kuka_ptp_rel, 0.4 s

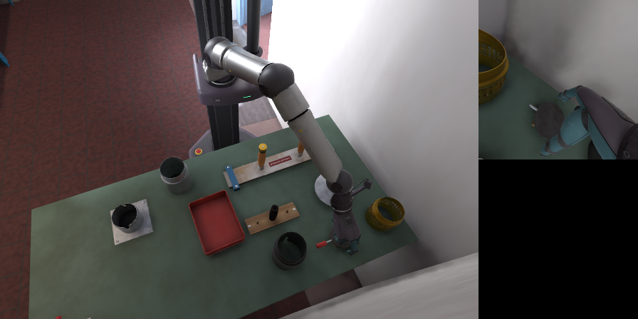R joints -23 71 8 53 -39 24 44, 729 315 49, 0 0 -100, 98 18 0, 96, tips 15 -10 124, 24 103 125, 6 104 125, -10 40 66, -22 39 59. Torso joints 675. Base. Camera 926 -69 987, -51 8 -86, 18 98 -2

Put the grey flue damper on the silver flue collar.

PTP_REL {A1 -0.18, A2 1.02, A3 -0.48, A4 -0.47, A5 0.01, A6 -0.64, A7 0.31}
